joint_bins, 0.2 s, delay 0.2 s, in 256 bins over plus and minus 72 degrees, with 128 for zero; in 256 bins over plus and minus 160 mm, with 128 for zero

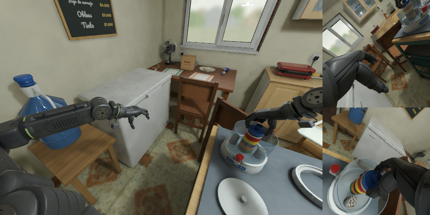R joints 98 31 -97 62 122 -64 -45, 634 -124 194, 0 -2 -100, 33 94 -2, 51, tips 12 6 104, 20 69 106, 5 69 106, -8 34 55, -18 33 50. L joints 107 99 -112 124 83 -33 2, 458 351 158, 28 -13 -95, -87 39 -30, 72, tips 12 3 104, 20 -81 105, 5 -82 105, -9 -34 55, -18 -33 50. Torso joints 691. Base. Head 30 35. Camera 131 45 557, 71 40 -58, 50 -87 0

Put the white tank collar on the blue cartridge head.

140 121 111 139 99 128 199 132 128 136 128 128 127 128 128 124 128 128 128 127 128 128 128 128 128 128 128 128 128 128 228 128 128 128 128 128 128 128 128 128 128 128 128 128 128 128 128 128 128 128 128 128
